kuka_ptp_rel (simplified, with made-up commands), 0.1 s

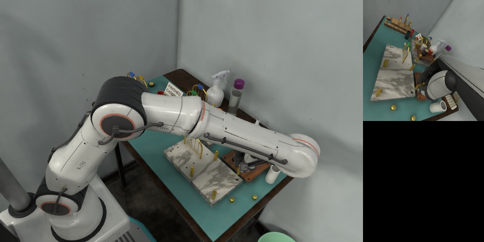R joints 42 27 86 14 95 -140, 564 -246 126, 4 8 -100, 54 84 9, 1, tips 21 54 176, 34 78 179, 9 75 178, -14 61 79, -31 59 72. Torso joints 362. Base. Camera 44 -465 808, 51 52 -69, 75 -66 5

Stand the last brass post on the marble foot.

PTP_REL {A1 0.09, A2 0.28, A3 0.34, A4 0.29, A5 -0.53, A6 -0.27}
GRIP(0.0)
